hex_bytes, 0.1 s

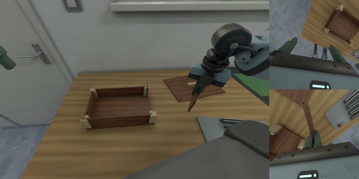R 258 302 282, 1 100 -1, 85 -1 -53, 5. L -335 109 172, 0 100 0, 95 0 31, 110. Base. Head -18 45. Camera 483, 0 71 71, 100 0 0

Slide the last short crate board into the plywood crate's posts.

7CA7177FD8087FB72AFFB800800800800800800000800800800800800
